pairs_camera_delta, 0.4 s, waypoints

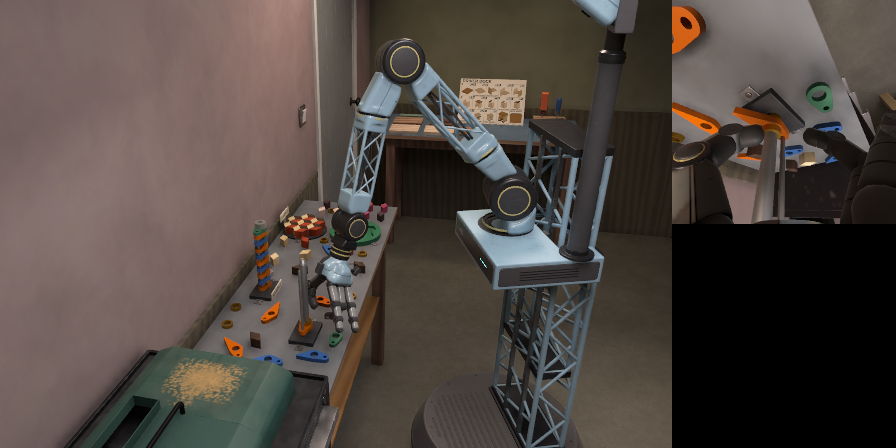R -46 259 1664, -31 94 17, 60 33 -73, 47, tips 0 -36 158, 30 124 158, 0 34 160, -30 124 157. Base. Camera 1017, -2 -90 -43

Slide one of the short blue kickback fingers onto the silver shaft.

position x=+15 y=+37 z=-37 rotation rx=+3.8 ry=+24.0 rz=+3.1 grip=+1 thumb thumb_x=+0 thumb_y=-1 thumb_z=+1 index index_x=+0 index_y=+1 index_z=-1 middle middle_x=+0 middle_y=+0 middle_z=+0 ring ring_x=+0 ring_y=+0 ring_z=+0 | base forward=+0 left=+0 turn_left=+0.0
